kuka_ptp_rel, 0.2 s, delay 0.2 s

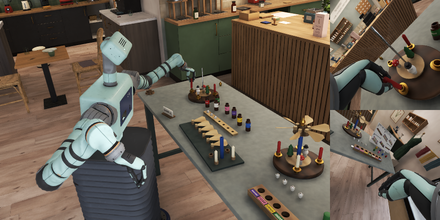R joints -20 75 67 110 125 -115 45, 320 -544 311, 0 0 -100, 100 -8 0, 0, tips 12 36 104, 18 44 105, 3 41 105. L joints 0 61 49 68 77 -88 17, 322 770 119, 0 0 -100, -81 -59 0, 5, tips 12 -29 104, 19 -49 106, 3 -44 105. Torso joints 228. Base. Camera 602 -1241 928, -21 87 -45, 98 19 -10

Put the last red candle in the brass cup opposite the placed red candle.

L: PTP_REL {A1 -0.75, A2 -1.65, A3 1.49, A4 0.71, A5 -0.24, A6 2.31, A7 -1.78}
L: GRIP(0.0)
L: SET_thumb({thumb_x 2.0, thumb_y 0.4, thumb_z -0.1})
L: SET_middle({middle_x 0.9, middle_y -1.0, middle_z 0.4})
